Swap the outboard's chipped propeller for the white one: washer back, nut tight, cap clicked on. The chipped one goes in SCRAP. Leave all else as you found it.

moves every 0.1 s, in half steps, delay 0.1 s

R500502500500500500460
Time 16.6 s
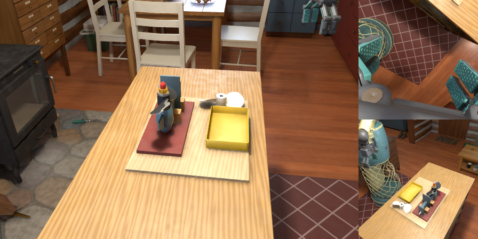C533 R615593534500600500486500599112e657494430

R493502496500500500460
R479502493500502500460
R455504488500506500460
R430506483500510500461e462522486
R413506479500512500500e470516497
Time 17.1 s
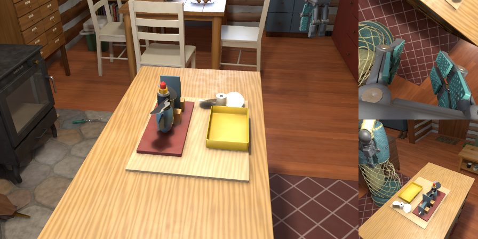C533 R608594533500600500489500599044e655495430

R403506475500514500500e477510509
R403506475500518502500e465518502
R399508476500520502500e451530491
R395510473500522500500e445536490
R397510473500522500500e445538490
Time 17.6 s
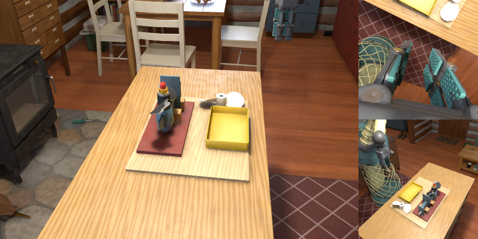C533 R578595526501600500507500600032e640504429

R403508477500522502500e446538492
R403508477500524502500e448540495
R401508476500524502500e449542499
R399510476500524502500e451542501
R401512476500524502500e450542503
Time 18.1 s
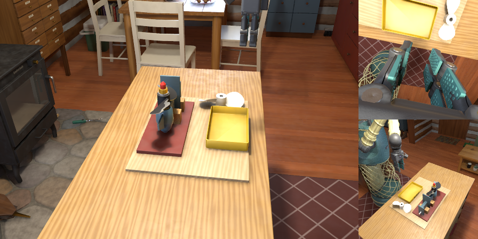C533 R553597521501600500527500596032e627514428

R403512477500524502500e451542508
R401512476500524502500e452544512
R401512476500524502500e454546514
R399514476500524502500e453548518
R401516476500522502500e454550525
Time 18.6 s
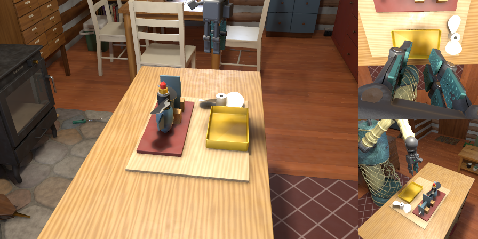C533 R526600515501600500548500588032e613527430

R401518476500520502500e455550529
R400522478500520502500e453552535
R404526479500518502500e455554537
R406532479500516502500e458558542
R418536480500512502500e463554539
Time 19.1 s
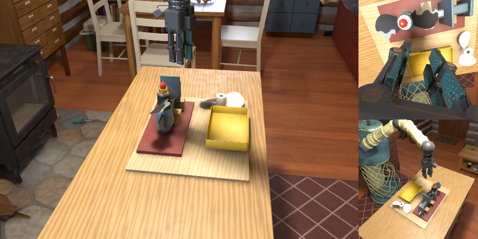C533 R499605509501600500563499578032e599542439

R437540486500508502500e470546532
R463536492
R482526496499502504500
R496514499
hold
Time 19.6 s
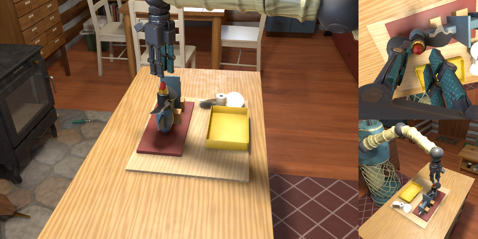C533 R487614506500600500567500574032e591554446

hold
R500504500
R500514500
R500526498
R500538498
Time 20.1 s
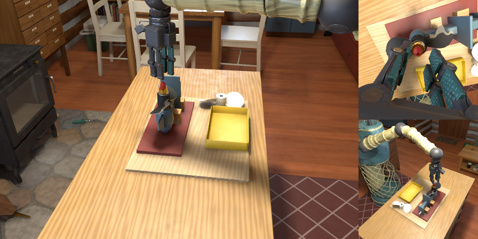C533 R487616506500600500567500574032e591554446

R500544498
R500538498
R502526498
R502516498e497508493
R500510498
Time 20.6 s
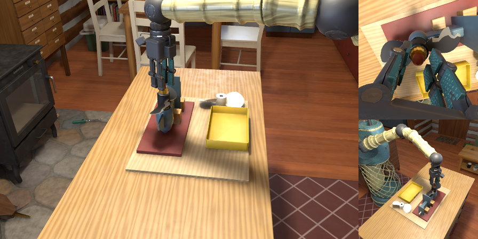C533 R487625506500600500567500574032e590557444

hold
R500502500
R502502500500500500468
hold
hold
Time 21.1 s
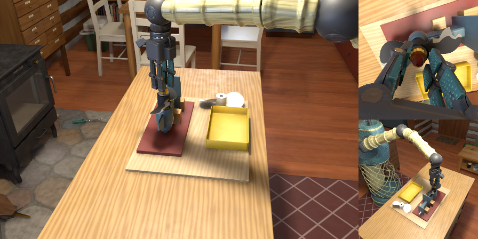C533 R487626506500600500567500574023e590559444

hold
hold
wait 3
R500486500
R500472498
R501450496502504500500
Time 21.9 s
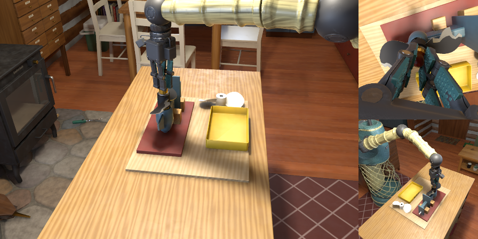C533 R487626506500600500567500574015e590558444

R498448489502510500500
R489458467500522500500
R479472444498536500500
R472494424500552500500e494524472
R468516411500564500500
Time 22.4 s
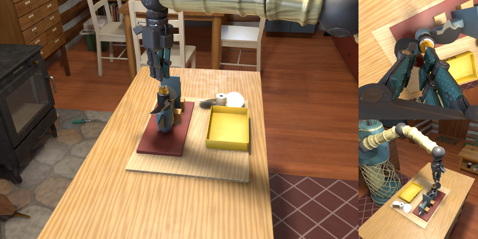C533 R484615500500600500578500562015e591556443

R468542413500572500500
R469558419498578500500
R474572433498578500500
R478582440500574500500e488554469
R483590449500566502500e488556469
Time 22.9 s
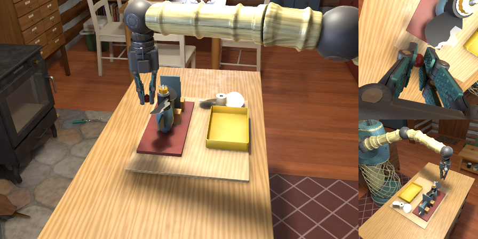C533 R475628477501600500600499493015e587571432

R485594458500556502500
R488598469500536500500
R493600478500518500500
R495602485e492548490
R497598487e494548490
